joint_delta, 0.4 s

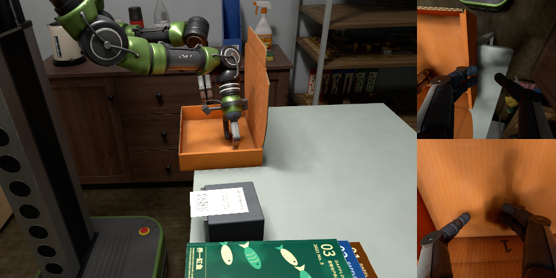R joints -28 21 57 -36 -91 -65, 535 -45 20, 4 4 -100, -14 99 3, 55, tips 0 -38 145, 12 35 147, -12 33 146. L joints -13 -3 97 -33 -97 -76, 456 179 72, 11 -14 -98, -3 99 -14, 28, tips 0 23 145, 12 -22 146, -12 -22 146. Torso joints 748. Base. Camera 488 -889 526, -3 86 -51, 100 1 -4

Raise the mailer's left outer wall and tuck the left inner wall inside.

R507497486510520502513t500487503i500498499m500500500 L500502498500499500501t500500500i500500500m500500500 T499 B500500500
